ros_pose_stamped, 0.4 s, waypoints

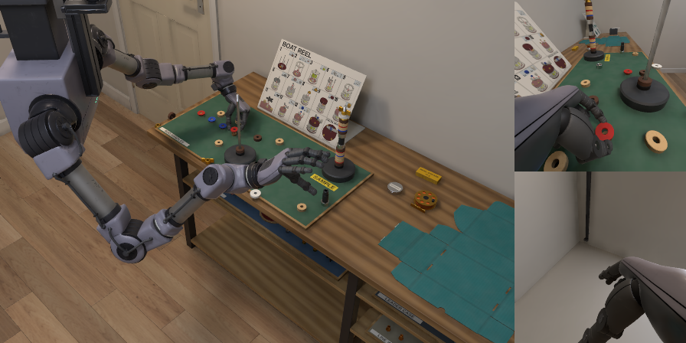R 685 -318 495, 92 -36 -18, 16 -9 98, 96, tips 15 -12 123, 26 105 124, 5 106 125, -16 106 122, -40 102 103. L 460 479 40, -22 -45 -87, -94 35 5, 15, tips 15 -25 124, 22 -65 125, 5 -44 65, -12 -41 58, -27 -39 53. Base. Camera 544 -1308 1369, 0 75 -66, 100 -1 -1
right_pose: {position: {x: 0.6845, y: -0.3181, z: 0.4952}, orientation: {x: 0.640, y: 0.427, z: 0.366, w: 0.524}}
right_gripper: {position: 0.0960}
right_thumb: {thumb_x: 0.0150, thumb_y: -0.0121, thumb_z: 0.1231}
right_index: {index_x: 0.0259, index_y: 0.1055, index_z: 0.1244}
right_middle: {middle_x: 0.0050, middle_y: 0.1064, middle_z: 0.1253}
right_ring: {ring_x: -0.0161, ring_y: 0.1062, ring_z: 0.1217}
right_little: {little_x: -0.0397, little_y: 0.1020, little_z: 0.1032}
left_pose: {position: {x: 0.4602, y: 0.4791, z: 0.0396}, orientation: {x: 0.557, y: -0.790, z: 0.125, w: 0.224}}
left_gripper: {position: 0.0145}
left_thumb: {thumb_x: 0.0148, thumb_y: -0.0247, thumb_z: 0.1243}
left_index: {index_x: 0.0220, index_y: -0.0645, index_z: 0.1254}
left_middle: {middle_x: 0.0050, middle_y: -0.0439, middle_z: 0.0649}
left_ring: {ring_x: -0.0116, ring_y: -0.0412, ring_z: 0.0583}
left_little: {little_x: -0.0274, little_y: -0.0386, little_z: 0.0532}
base: {forward: 0.0000, left: 0.0000, turn_left: 0.000}

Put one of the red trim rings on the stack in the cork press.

right_pose: {position: {x: 0.6844, y: -0.3180, z: 0.4951}, orientation: {x: 0.640, y: 0.427, z: 0.366, w: 0.524}}
right_index: {index_x: 0.0259, index_y: 0.1054, index_z: 0.1244}
right_ring: {ring_x: -0.0161, ring_y: 0.1062, ring_z: 0.1218}
left_pose: {position: {x: 0.4673, y: 0.4638, z: 0.1198}, orientation: {x: 0.572, y: -0.779, z: 0.120, w: 0.227}}
left_gripper: {position: 0.0006}
left_thumb: {thumb_x: 0.0158, thumb_y: -0.0337, thumb_z: 0.1223}
left_index: {index_x: 0.0210, index_y: -0.0545, index_z: 0.1234}
left_middle: {middle_x: 0.0050, middle_y: -0.0449, middle_z: 0.0639}
left_ring: {ring_x: -0.0116, ring_y: -0.0422, ring_z: 0.0573}
left_little: {little_x: -0.0274, little_y: -0.0396, little_z: 0.0522}
base: {forward: 0.0001, left: 0.0001, turn_left: 0.000}
